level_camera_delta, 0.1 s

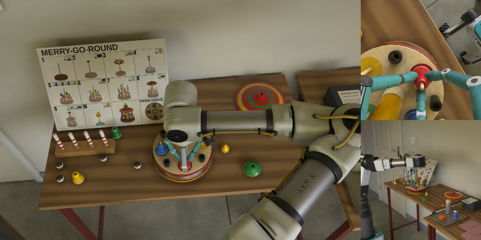R -24 892 483, 1 100 -1, -86 0 -50, 14, tips 0 -12 199, 11 7 199, -13 8 199. Base. Camera 979, -4 81 58, 100 4 0

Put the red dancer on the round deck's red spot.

R500499499500500500502t500499500i501501500m499500500 B500500500
